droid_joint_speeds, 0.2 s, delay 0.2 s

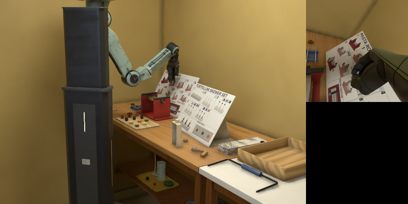R joints 49 23 102 30 -100 -42, 528 -347 1073, 1 0 -100, 100 7 1, 11, tips 19 40 148, 31 70 150, 6 71 149, -13 52 68. Torso joints 776. Base. Camera -2001 -795 1523, 95 22 -23, 22 -97 1

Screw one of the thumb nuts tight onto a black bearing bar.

[-0.01, 0.00, -0.01, -0.01, 0.01, 0.00, 1.00, -0.006, -0.003, 0.004, 0.001, -0.006, -0.004, 0.003, 0.005, 0.002, 0.000, 0.000, 0.000, 0.000, -0.164, 0.000, 0.00]
